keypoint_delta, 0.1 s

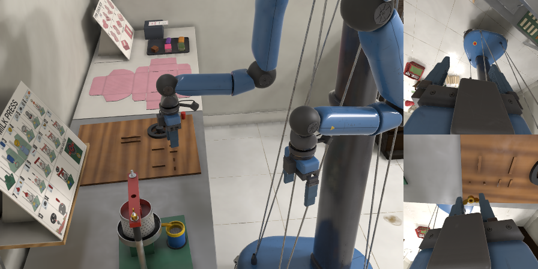R -155 972 1389, -1 100 0, -31 -1 95, 38. L 220 870 984, 0 100 0, -38 0 92, 94. Base. Camera 1115, -3 57 82, 100 5 0

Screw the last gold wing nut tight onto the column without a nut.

R484470460500501509500501487 L500500500 B500500500
